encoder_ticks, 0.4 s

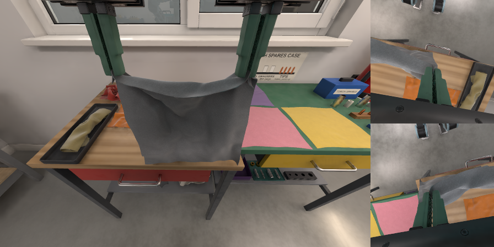R joints 164 22 -88 84 132 -111 71, 448 -94 1081, -14 1 -99, 2 100 1, 4. L joints 165 24 -90 83 132 -112 67, 455 111 1081, -14 1 -99, 1 100 1, 3. Torso joints 243. Base. Head 0 42. Camera 247 0 1149, 74 0 -67, 0 -100 0
3916,2303,1046,3001,3550,787,2861,4,3925,2320,1025,2996,3545,775,2816,3,243,0,0,2048,2047,2526

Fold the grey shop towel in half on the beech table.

3886,2292,1035,2966,3511,791,2824,6,3894,2307,1015,2963,3507,783,2781,6,243,0,0,2048,2047,2526
